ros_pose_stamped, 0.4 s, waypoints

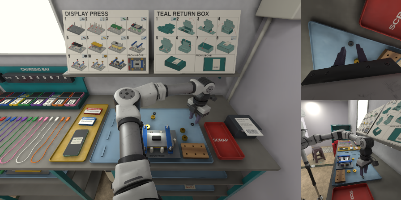R 732 -249 50, -1 0 -100, -86 -50 0, 32. Base. Head 0 38. Camera 256 0 562, 79 0 -62, 0 -100 0
pose: {position: {x: 0.7318, y: -0.2491, z: 0.0502}, orientation: {x: 0.867, y: -0.499, z: -0.003, w: 0.001}}
gripper: {position: 0.0319}
base: {forward: 0.0000, left: 0.0000, turn_left: 0.000}
head: {pan: 0.001, tilt: 0.665}

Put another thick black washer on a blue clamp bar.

pose: {position: {x: 0.7321, y: -0.2492, z: 0.0190}, orientation: {x: 0.867, y: -0.499, z: -0.003, w: 0.001}}
base: {forward: -0.0002, left: 0.0001, turn_left: 0.000}
